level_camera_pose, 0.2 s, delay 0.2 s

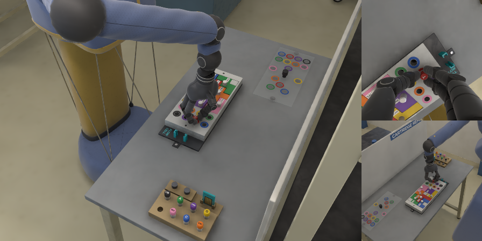R 66 1003 939, -11 99 -2, -94 -11 -34, 5, tips 0 -14 176, 15 12 177, -15 15 178. Base. Camera 1916, 1 74 68, 100 -1 0
R517751485489599498406489466005t500500500i500500500m500500500 B500500500

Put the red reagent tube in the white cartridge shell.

R517751485489599498406489466010t500497500i500503501m500503500
